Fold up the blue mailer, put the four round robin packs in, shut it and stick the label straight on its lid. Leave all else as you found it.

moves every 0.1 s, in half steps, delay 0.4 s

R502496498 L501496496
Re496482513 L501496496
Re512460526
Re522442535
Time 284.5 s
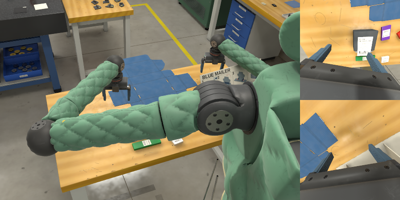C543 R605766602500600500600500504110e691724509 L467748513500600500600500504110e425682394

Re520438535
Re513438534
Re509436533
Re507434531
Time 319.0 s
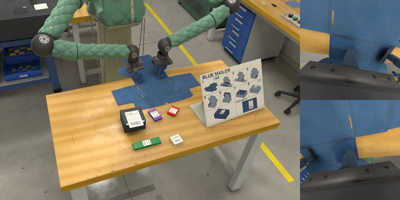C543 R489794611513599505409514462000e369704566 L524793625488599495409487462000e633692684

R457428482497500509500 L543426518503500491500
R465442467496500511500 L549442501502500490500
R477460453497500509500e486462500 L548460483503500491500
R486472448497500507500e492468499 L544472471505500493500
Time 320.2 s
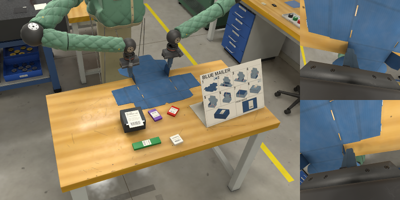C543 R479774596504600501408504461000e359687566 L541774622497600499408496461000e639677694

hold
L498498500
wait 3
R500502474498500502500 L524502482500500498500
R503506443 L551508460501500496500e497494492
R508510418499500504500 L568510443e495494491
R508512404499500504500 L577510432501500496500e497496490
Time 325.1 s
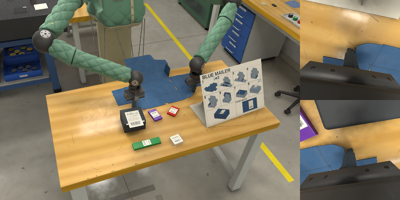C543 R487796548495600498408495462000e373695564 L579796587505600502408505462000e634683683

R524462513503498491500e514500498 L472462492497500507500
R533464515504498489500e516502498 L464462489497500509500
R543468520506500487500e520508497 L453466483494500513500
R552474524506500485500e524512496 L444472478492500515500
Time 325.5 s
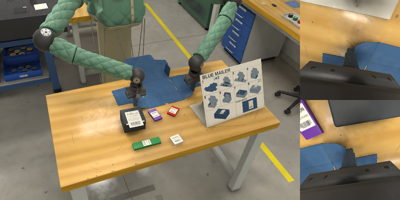C543 R489790549496600498408496462000e373692563 L577791586504600501408504462000e634681683

R557484526505500483500e528516496 L440482477492500515500
R554490524506500485500 L442488478494500515500
R550500523506500489500 L447500482496500513500
R546512523505500491500 L451512483495500509500e481522467
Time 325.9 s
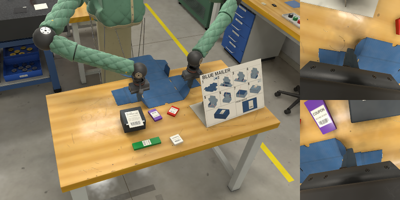C543 R498784553505600502408505462000e375691563 L568784582495600498408495462000e633680682

R540522520501500494500 L455524487
R535530517 L462530488
R526534512 L470534490
R515532508498500502500 L479532493502500498500
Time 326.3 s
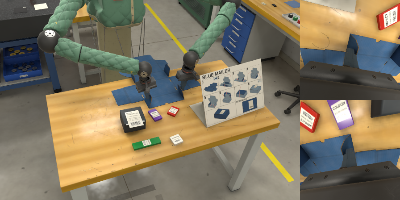C543 R509785557513599506408514462000e380695562 L557784578486599494409485462000e631683678

R509526507499500504500 L488528498501500496500
R503516506499500504500 L494516499501500496500
R492484499e506494499 L505484505e497496492
R479452493500500498500e486478498 L518450509500500500500e510480511
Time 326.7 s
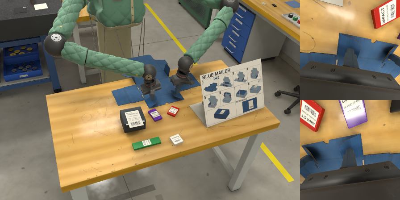C543 R516792560514599506409515462000e387699562 L551792575487599494409485462000e627687672

R464430487498500502500e473464498 L533430515501500496500e517468520
R453426483497500509500e477458497 L541424520503502491500e515460516
R459436484498500512500 L543430520504502489500
R470454486500500512515 L539446514504506489510
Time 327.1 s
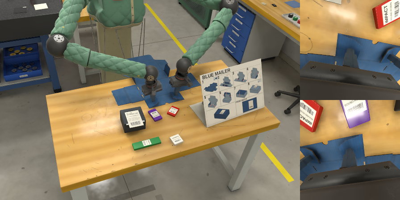C543 R515790559512599505408513462000e387697562 L552790576488599495408487462000e628685673

R486472486508500515500 L528462508503518491508
R497482482519500515529 L514476500501528496507
R506490485524498514500 L506486497502532498500
R506494485524498513513 L501490496502534500511e491500481
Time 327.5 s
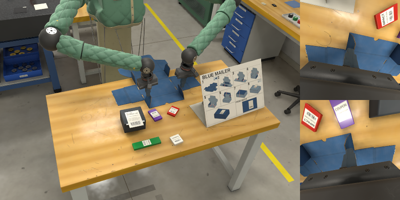C543 R506777556505600504408506462000e382688561 L561776579495600497407494464004e632676679

R508494487524500513500 L499490496500534500500e493500483
R506492487524500513508 L500488498500534500503e494502485
R507494491520500509500 L498490500500528498500e492504485
R503496493513500506500 L498492498500520498500e494506485
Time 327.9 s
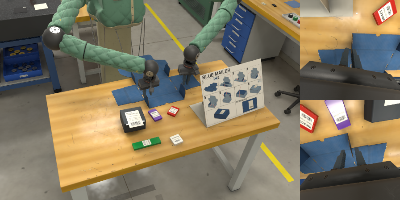C543 R507775552493597521408502462042e389689561 L564772578496600500401496490017e632674679

R501496496507500505500e527514502 L498494498500512500500e492506487
L498494500500506500500
hold
L498496500
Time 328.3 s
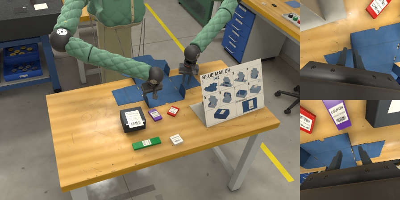C543 R509774550487593534408501462050e396690560 L564771578497600500400497507020e631673678

hold
hold
R495510505500500500497 L490498498500506502500
R492524511500500500493 L483500495503514506505
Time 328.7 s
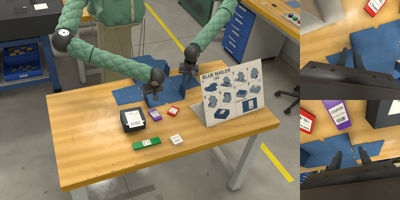C543 R509774549486593534407500462050e397691560 L564771578497600500401497510020e631673678

R488536516 L476502491505518507500
R489542518500500500494e510524502 L472504488507522507508
R488538516 L468504489507526509500
R490528512500500500460 L470504488505526509503e476520461
R493512507 L472502488505526509500e476518463
